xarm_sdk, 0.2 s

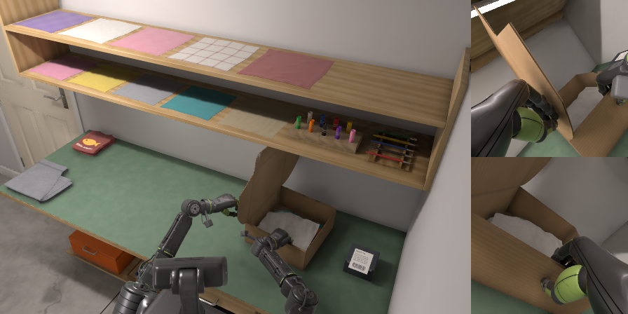R 698 26 90, 37 -3 -93, 91 -19 37, 6, tips 15 38 123, 20 58 124, 4 60 124, -12 61 122, -27 67 109. L 666 205 216, 46 -35 -82, -67 47 -58, 0, tips 14 -42 123, 21 -51 125, 4 -51 125, -13 -51 122, -28 -53 110. Base. Camera -433 -356 1384, 72 38 -58, 47 -89 0
right.set_servo_cartesian([698.1, 26.3, 89.5, 158.4, -2.4, 79.1])
right.set_gripper_position(52)
right.move_thumb(15.2, 37.9, 122.6)
right.move_index(20.0, 58.0, 123.7)
right.move_middle(4.3, 59.6, 124.1)
right.move_ring(-12.4, 61.3, 121.9)
right.move_little(-27.2, 67.5, 108.8)
left.set_servo_cartesian([665.5, 205.4, 216.4, -144.7, -1.0, -126.1])
left.set_gripper_position(0)
left.move_thumb(14.1, -41.9, 123.5)
left.move_index(21.4, -51.3, 125.3)
left.move_middle(4.3, -51.0, 125.0)
left.move_ring(-12.8, -51.1, 121.6)
left.move_little(-28.0, -52.9, 109.5)
base.move(0.0, 0.0, 0.0)

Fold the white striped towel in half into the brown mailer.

right.set_servo_cartesian([698.2, 26.1, 90.1, 158.2, -2.4, 78.8])
right.set_gripper_position(0)
right.move_thumb(18.3, 59.0, 113.4)
right.move_index(19.8, 48.2, 119.9)
right.move_middle(3.8, 54.2, 122.0)
right.move_ring(-11.8, 56.0, 120.1)
right.move_little(-27.1, 65.8, 108.6)
left.set_servo_cartesian([663.1, 199.7, 214.6, -146.1, -1.1, -124.3])
left.move_thumb(14.9, -44.4, 122.8)
left.move_index(21.2, -49.5, 124.7)
left.move_middle(4.3, -50.7, 124.9)
left.move_ring(-12.8, -51.6, 121.6)
left.move_little(-27.8, -53.5, 109.5)
base.move(-0.1, -0.2, 0.0)
